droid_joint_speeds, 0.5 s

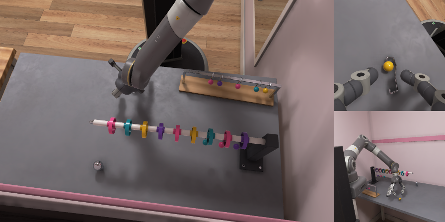R joints -13 65 -45 105 -136 -53 22, 429 -262 858, -40 -21 -89, -59 81 7, 37, tips 0 -31 176, 30 113 166, 0 29 178, -30 110 168. Torso joints 859. Base. Camera 957 -191 1784, -37 7 -92, 20 98 0

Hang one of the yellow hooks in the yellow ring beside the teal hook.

[0.03, 0.02, 0.00, -0.04, 0.01, -0.07, 0.04, 0.75, 0.000, 0.000, 0.000, 0.000, 0.016, -0.012, 0.000, 0.000, 0.000, 0.000, 0.023, -0.017, 0.000, 0.000, 0.000, 0.000]
